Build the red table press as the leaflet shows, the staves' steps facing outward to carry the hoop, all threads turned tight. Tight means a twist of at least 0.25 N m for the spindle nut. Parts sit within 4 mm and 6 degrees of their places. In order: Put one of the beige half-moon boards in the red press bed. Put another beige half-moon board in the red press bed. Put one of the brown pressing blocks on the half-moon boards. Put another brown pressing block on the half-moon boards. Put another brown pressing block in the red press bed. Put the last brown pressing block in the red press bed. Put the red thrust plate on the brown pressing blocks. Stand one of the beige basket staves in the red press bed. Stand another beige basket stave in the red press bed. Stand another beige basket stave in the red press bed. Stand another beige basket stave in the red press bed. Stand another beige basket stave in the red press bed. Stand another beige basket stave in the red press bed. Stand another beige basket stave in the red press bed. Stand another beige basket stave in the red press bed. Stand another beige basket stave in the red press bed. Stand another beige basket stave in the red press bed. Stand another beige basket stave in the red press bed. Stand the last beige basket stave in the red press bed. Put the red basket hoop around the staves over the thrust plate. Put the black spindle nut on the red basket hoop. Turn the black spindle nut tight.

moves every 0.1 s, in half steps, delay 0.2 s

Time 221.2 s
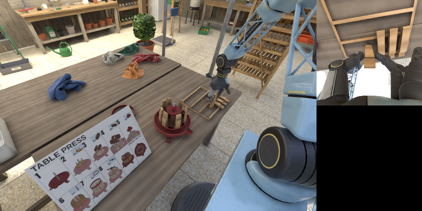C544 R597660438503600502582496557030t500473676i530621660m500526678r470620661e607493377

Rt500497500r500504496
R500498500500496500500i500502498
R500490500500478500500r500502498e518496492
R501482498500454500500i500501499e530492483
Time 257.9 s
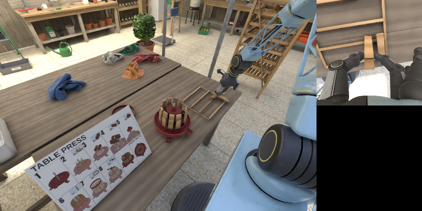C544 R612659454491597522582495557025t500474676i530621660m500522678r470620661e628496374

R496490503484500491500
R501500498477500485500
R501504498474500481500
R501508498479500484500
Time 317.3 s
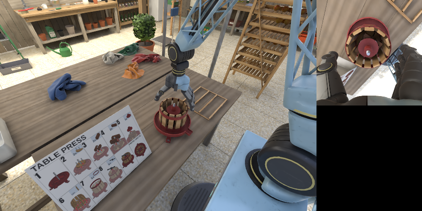C544 R525629396501600501597499477152t500400671i530595675m500596675r470595675e561470332

Rm500500501
R498498499t500500501i500499501r500497502
R485496498500494500500t500503502i500496502m500496502r500493502
R466490495500486500500t500507503i500492503m500492503r500490502
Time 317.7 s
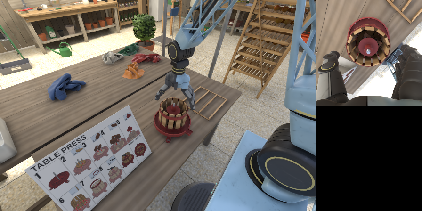C544 R524629395501600500597499477152t500401673i530595676m500596675r470594676e561470332

R433482488500482500500t500510503i500489502m500490502r500489501
R403478480499480502500t500510502i500490501m500489501r500490500
R385480476499482502500i500490500m500490500r500490500
R379486478499486502500t500504500i500491500m500491500r500490500
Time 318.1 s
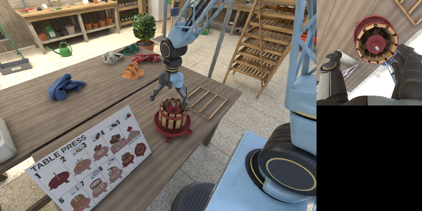C544 R511625393501600500599499489151t500411676i530584678m500585678r470582678e558471331

R377496479499480502500t500505500i500490500m500490500r500490500
R376508480500470500500t500508500i500490500m500490500r500489500
R377518481500460500500t500510500i500489500m500489500r500489500
R380524481499450502500t500510500i500489500m500489500r500489500
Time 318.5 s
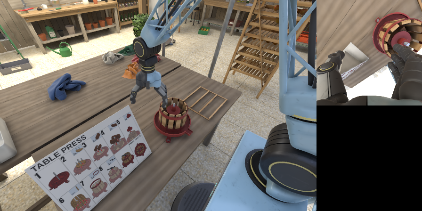C544 R484624388501600500600499506131t500418676i530571678m500572678r470569678e546475332

R381528479501442503500t500510499i500489500m500489500r500489500e444540535
R382532477501436503500t500509499i500489500m500489500r500489500
R383536471499430502500t500510499i500489500m500489500r500488500
R384540465499428502500t500510500i500489500m500489500r500488500
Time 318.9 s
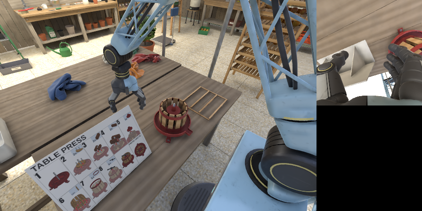C544 R457630383501600500588499547106t500430676i530558678m500559678r470555678e532485339

R389540456501428503500t500511500i500488500m500488500r500488500
R394542447501426503500t500511500i500488500m500488500r500489500
R397540442499426502500t500511500i500488500m500488500r500489500
R397540442499430502500t500511500i500489500m500488500r500495500e443562516
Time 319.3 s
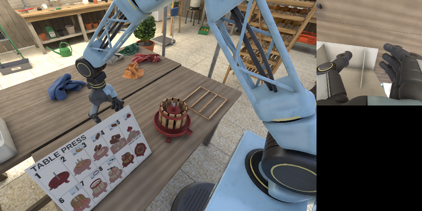C544 R433639374501600500550499586081t500441676i530544678m500545678r470541678e517497344

R396538444499432502500t500511500i500495500m500495500r500495500e442566513
R392536446499432502500t500511500i500495500m500495500e438572509
R389534449501434503500t500512500m500497500r500497500e436578503
R388534455501436503500t500512500i500498500
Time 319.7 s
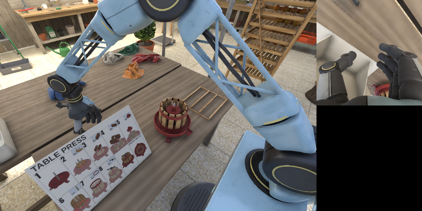C544 R410647361501600500500500600059t500453676i530535678m500536678r470534678e503512346

R387534457499438502500t500506499i500496499m500496499r500496499
R386534461499440502500t500501500i500500499m500499500r500499500
R395538466501446503500t500502500i500501500
R407538470501452503500t500505499i500499500m500498500r500499500e437600460
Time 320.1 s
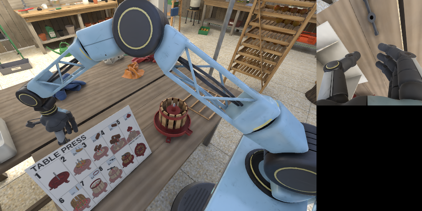C544 R385654352501600500454501589046t500463676i530531678m500532678r470531678e488534345

R423542477501460503500t500500501i500501500m500501500r500501500e447594459
R444546482501470503500t500501500i500501500r500502500
R468544491501484503500i500501500m500501500r500501500
R488532498501494503500t500501500
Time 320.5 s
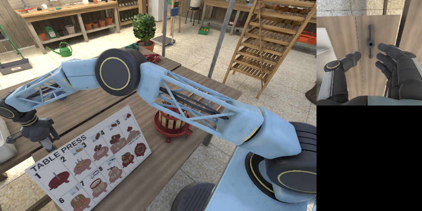C544 R368664346501600500429501570045t500464676i530532678m500532678r470532678e476556337

R499518502
R502510501
hold
hold
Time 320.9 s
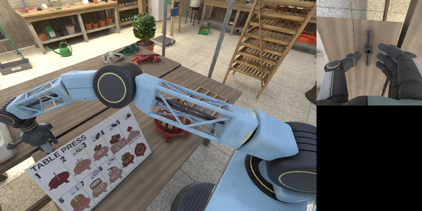C544 R367669346500600500427500568044t500465676i530533678m500533678r470533678e475560336

hold
hold
R503518499
R504536497
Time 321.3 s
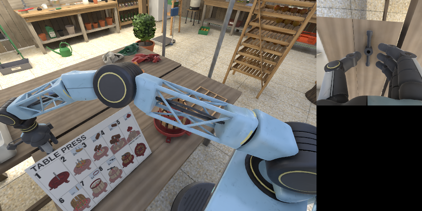C544 R367669346500600500427500568044t500465676i530533678m500533678r470533678e475560336

R503544499
R500534500
R500520500
hold
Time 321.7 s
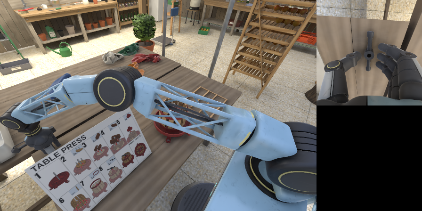C544 R367677345500600500427500569044t500465676i530533678m500533678r470533678e474564336

hold
hold
R502500501
hold
hold
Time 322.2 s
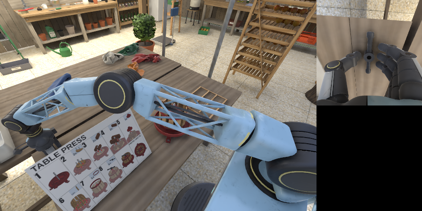C544 R367678345500600500427500569044t500465676i530533678m500533678r470533678e474565336

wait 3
Rt500503500i500497500m500497500r500497500
Rt500507500i500494500m500494500r500494500
Rt500510500i500491500m500491500r500491500
Rt500511500i500489500m500489500r500489500
Rt500512500i500489500m500489500r500489500
Rt500501500i500501500m500501500r500501500
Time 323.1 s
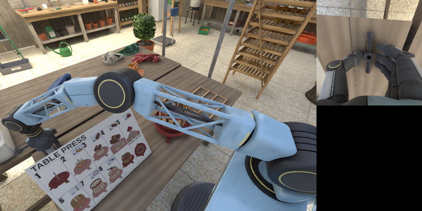C544 R367678345500600500427500569030t500472676i530526678m500526678r470526678e474565336

Rt500504497i500502499m500499498r500502499
Rt500509496i500500499m500495498r500500499
Rt500512495i500496498m500493497r500496498
Rt500510496m500492498
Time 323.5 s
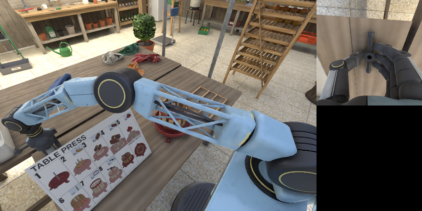C544 R367678345500600500427500569026t500475676i530522677m500525678r470522677e474565336

Rt500510497i500496499m500489497r500496499
Rm500487497
hold
Rt500510497i500497500
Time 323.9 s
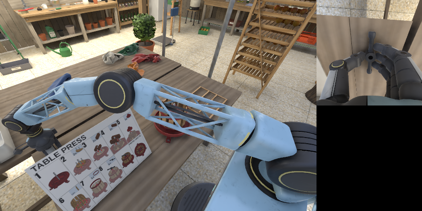C544 R367678345500600500427500569024t500478675i530518676m500526678r470518676e474565336

R500490500r500498500
R500474500
R517456510500496500500
R545442526500488500500t500511496i500497499m500486496r500497499
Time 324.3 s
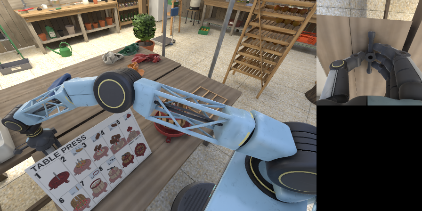C544 R367677345500600500427500568024t500478675i530518677m500526679r470518677e474563336

R573438541500478500500
R594438553498472499500e569392569
R607444558499468497500
R613448561499468497500
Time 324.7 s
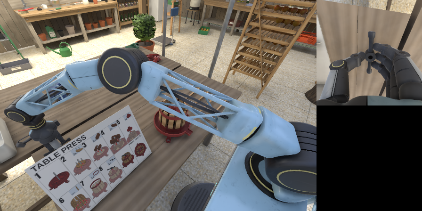C544 R378665352499600501419499559024t500478675i530518677m500525679r470518677e485542346

R614450558498468499500
R615452557498468499500
R616454559499470497500e592428549
R618456555499472497500
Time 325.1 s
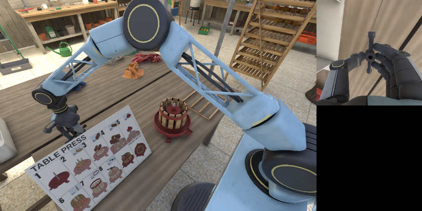C544 R406653366499600501406499535024t500478675i530518677m500525679r470518677e504521358

R617458552499474497500
R620458552499474497500
R618460551497476496500
R620460552497478496500e600450526
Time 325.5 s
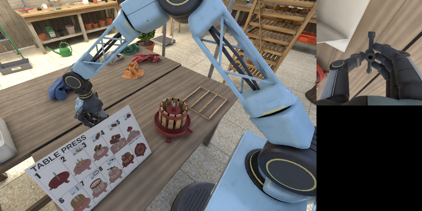C544 R428645376499600501402499518024t500478675i530518677m500525679r470518677e525506365

R618460551498478499500
R619458549498478499500
R621458545499478497500
R623460539499480497500
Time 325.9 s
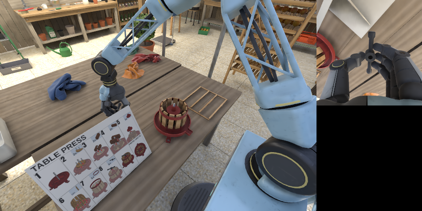C544 R458635389499600500400499498024t500478675i530518677m500525679r470518677e547494368

R625462531498484499500t500510497i500496499r500497499
R624464524498488499500e596458476
R622468516499490497500e588460469
R618472507499492497500
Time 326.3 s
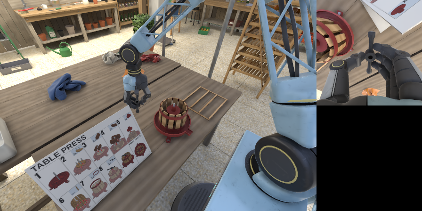C544 R481628395499600500401499486024t500478675i530517677m500525679r470518677e568484364

R614476502
R613480499498498499500
R609484497498498499500
R585496495
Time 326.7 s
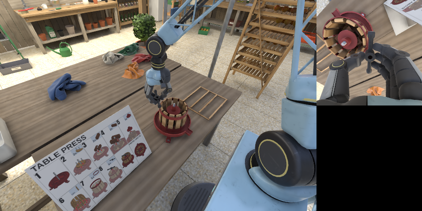C544 R507623397500600500402500481024t500477675i530517677m500525679r470517677e584475353

R556510495
R526520499
R509522500
R500516500
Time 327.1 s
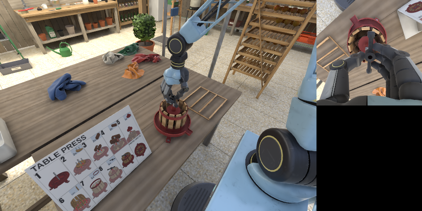C544 R524623396499600500402499481024t500477675i530517677m500525679r470517677e590473348

R498508499
hold
hold
hold
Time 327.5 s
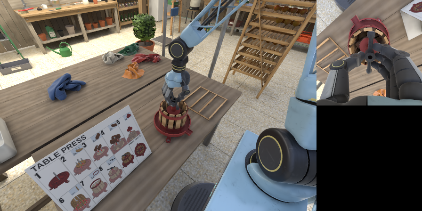C544 R524627396500600500402500481024t500477675i530517677m500525679r470517677e589474350

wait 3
R501498503500498504500
R503500506498500508500
R506500506498502508500
R503500504499500506500
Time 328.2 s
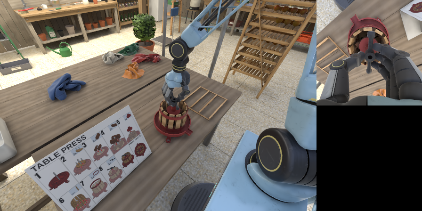C544 R524627397496600499402496481024t500477675i530517677m500525679r470517677e591474350

R502504501498500503500
R502510501498500503500
R501512503
R500508500
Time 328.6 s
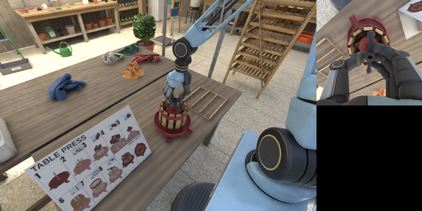C544 R525628397494600498402493481024t500477675i530517677m500525679r470517677e593475352

R499506497
R500504500
R500504500
hold
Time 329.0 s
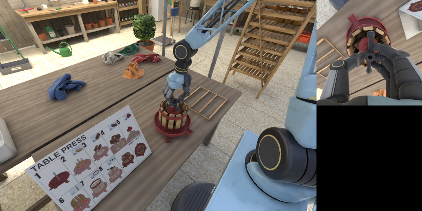C544 R525630397493600498402493481024t500477675i530517677m500525679r470517677e593475354

hold
R500502500500520500500e495498497
R501502498500544500500
R501502498500568500500
R499502497500584500500
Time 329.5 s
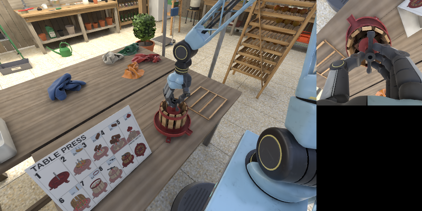C544 R525630397493600499400493496024t500477675i530517677m500525679r470517676e591474352

R499502497500590500500
R499500497500588500500
R497500496500586500500e468492475
R497502496500584500500
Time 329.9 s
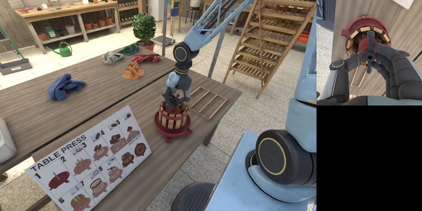C544 R525630396494600503418494557024t500477676i530517677m500524679r470517676e583471345

R497502498502582501500
R497500498502582501500
R497500498500582500500
R496500500500582500500t500510497i500497498m500486495
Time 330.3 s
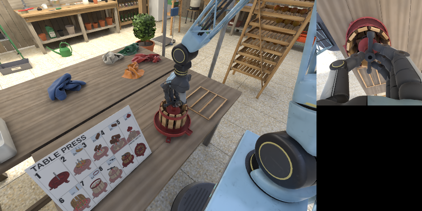C544 R525630396497600506467493594024t500477676i530517677m500524679r470517676e576470340

R496500500500584500500
R496500500501584498500e473502492
R495500502501584498500
R495500502502578501500
